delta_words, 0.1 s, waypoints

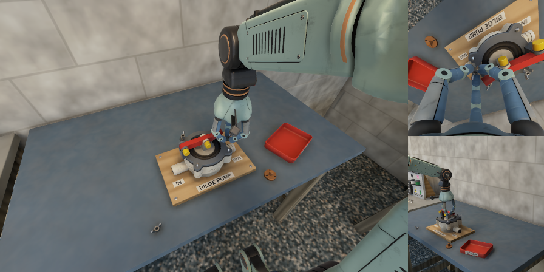R 69 387 359, -1 100 1, -83 -2 56, 10, tips 0 -14 146, 10 6 146, -12 7 146. Base. Camera 546, 0 73 68, 100 0 0

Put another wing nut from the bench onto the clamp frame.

R right 7 down 27 near 6 tipaway 0 close 10t500506497i498498499m504494497 B500500500
